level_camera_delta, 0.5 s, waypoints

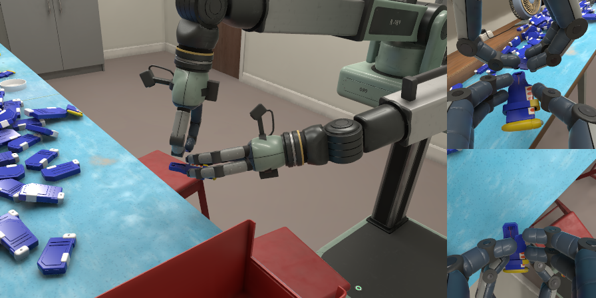R -61 323 583, -13 99 -10, 11 11 99, 6, tips 0 -14 129, 12 9 130, -12 10 131. L -31 337 569, -97 23 3, 12 37 92, 24, tips 0 21 145, 12 -18 146, -12 -23 147. Camera 434, 2 48 88, 100 -4 0

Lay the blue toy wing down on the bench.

R497514486500501500494t500502500i500497498m500495497 L500500499500500500485t500496499i500499500m500507498
